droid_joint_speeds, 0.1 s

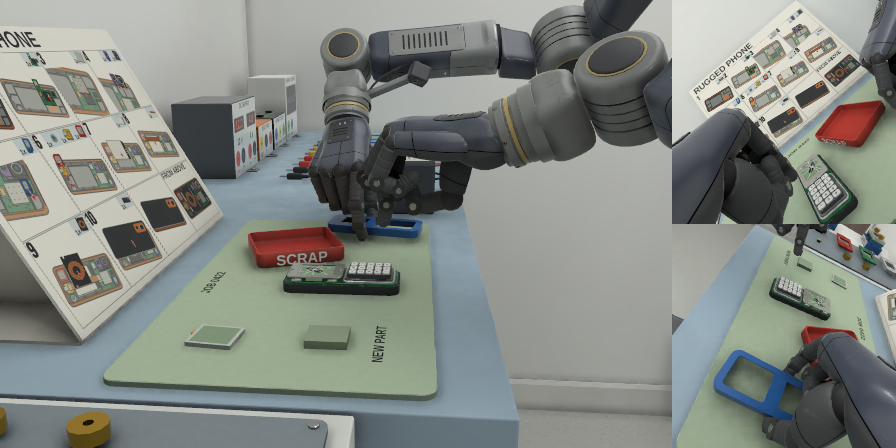R joints 49 47 -66 61 80 -90 -77, 461 -225 19, -20 2 -98, 9 100 0, 26, tips 15 21 124, 15 79 125, 6 45 62, -10 43 56, -22 42 51. L joints -32 -10 -19 107 -54 -49 56, 413 -25 83, 49 -9 -86, -85 15 -50, 0, tips 21 -44 80, 17 -46 124, 6 -43 75, -10 -40 66, -22 -39 60. Torso joints 677. Base. Camera 334 584 243, 20 -94 -26, -98 -20 -2

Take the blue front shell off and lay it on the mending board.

[0.00, 0.00, 0.00, 0.00, 0.00, 0.00, 0.00, 0.87, -0.018, -0.221, 0.070, -0.024, 0.241, 0.077, 0.000, -0.005, 0.026, 0.001, 0.001, 0.028, 0.003, -0.005, 0.010, 0.00, 0.00, 0.00, 0.00, 0.00, 0.00, 0.00, 1.00, 0.000, 0.000, 0.000, 0.000, 0.000, 0.000, 0.000, 0.000, 0.000, 0.000, 0.000, 0.000, 0.000, 0.000, 0.000, 0.000, 0.000, 0.000, 0.00]
